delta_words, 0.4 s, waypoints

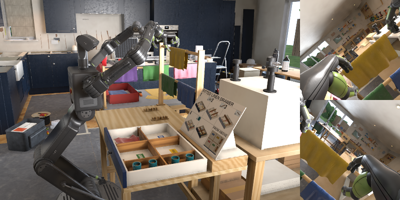R 154 156 1796, 38 90 20, 79 -43 43, 46, tips 15 16 124, 24 77 125, 6 77 125, -10 40 66, -21 39 60. L 77 157 2006, 42 91 7, -90 42 -12, 46, tips 15 -16 124, 23 -77 125, 6 -77 125, -10 -40 66, -22 -39 59. Base. Camera 717, 0 28 96, 100 0 0

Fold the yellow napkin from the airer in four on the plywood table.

R right 39 up 18 away 28 tipaway 2 cw 7 tipright 3 close 1t500500500i500500500m500500500r500500500l500500500 L right 43 up 19 away 39 tipaway 1 ccw 8 tipright 4 close 1t500500500i500500500m500500500r500500500l500500499 B500500500
